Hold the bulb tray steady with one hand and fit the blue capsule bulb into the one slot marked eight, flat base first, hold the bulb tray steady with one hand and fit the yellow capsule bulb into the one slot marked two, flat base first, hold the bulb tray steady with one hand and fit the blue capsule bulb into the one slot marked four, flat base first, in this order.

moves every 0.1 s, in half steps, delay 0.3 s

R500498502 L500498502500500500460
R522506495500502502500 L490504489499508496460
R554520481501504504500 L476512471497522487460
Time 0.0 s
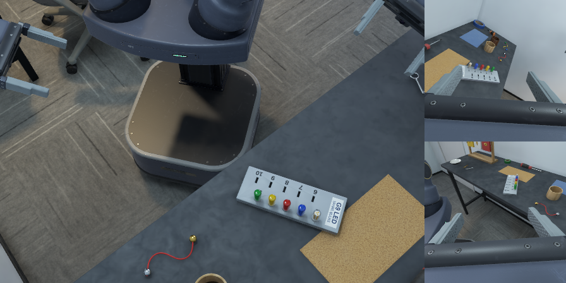C560 R419675393591539488488496401110e371621471 L571671392437530428423465553110e546614462

R584530469502506507500 L466520456496532483460
R596534464504508509500 L463522451497534481460
R600534463504508509500 L463522451497532481460
R600536463504508509500 L464520454495532480465
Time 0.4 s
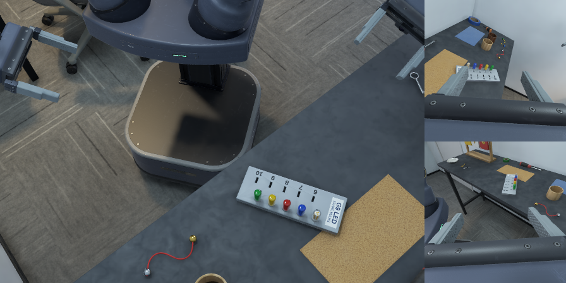C560 R426678390590541486486496401110e372621470 L568673388432533435427470561083e548615461

R600534463504508509500 L466522454497532481500
R600534463501510511500 L465522452497534481500
R600534463501510511500 L465522452497532481500
R598536463504508509500 L464520454495532480500
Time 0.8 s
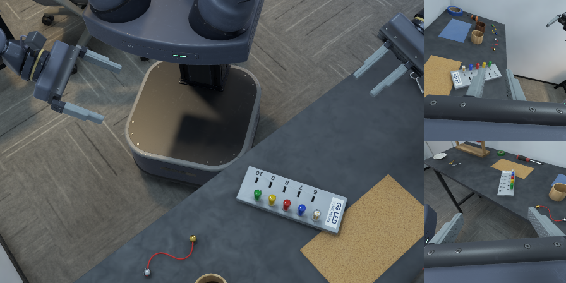C560 R446686382587547483482499402110e377622461 L561678377423542451440481578027e554619456

R598536463504508509500 L466520454495532480500
R598536463502510509500 L467522452497534481500
R600536463502510509500 L466522454497534481500
R598538463504508509500 L466524454497534481500
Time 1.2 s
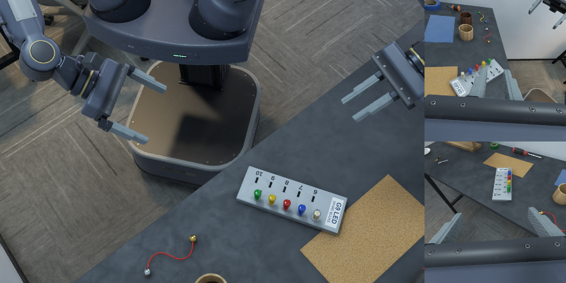C560 R467693374582553480476500403110e387624450 L554683367420552469458491590027e559625448

R596542462504508509500 L466524454495532480500
R594546464502510509500 L468526455495532480500
R586556468501510511500 L469526457497532481500
R580568470501508511500 L470528455497532481500
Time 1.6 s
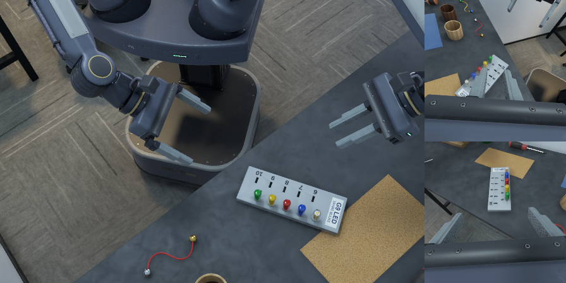C560 R488701366577559477471501404110e403629439 L547688357423562487481497598027e561633436

R560578476502508509500 L470532455497532481500
R533582485501506504500 L469534457495534480500
R514564495501504502500 L471540466495534480500
R502530499 L475548475495532480500
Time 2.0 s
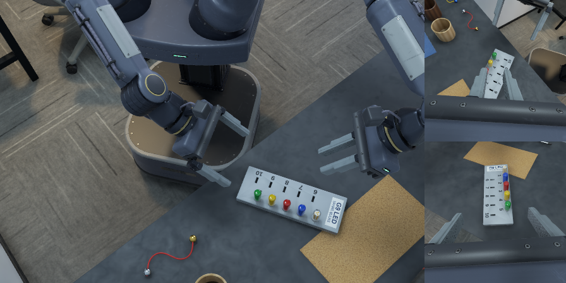C560 R506714360571565474465500406110e422636432 L542694347431572502504500600027e558641421

L482556489497528481500
L487562501498526485500
L492548506499518489500
L497522505
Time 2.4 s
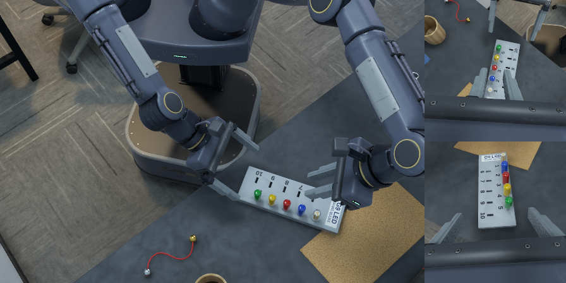C560 R509725358569567473463500407110e428644428 L536704340444581515528501596027e550651408

hold
hold
L500498502
hold
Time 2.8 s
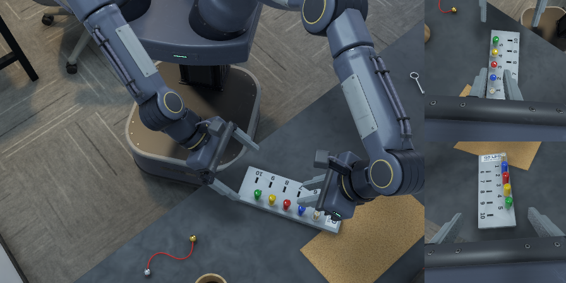C560 R509725358569567473463500407110e428644428 L535712340451585520538500593027e547654405

hold
R497498505
hold
R499496504
hold
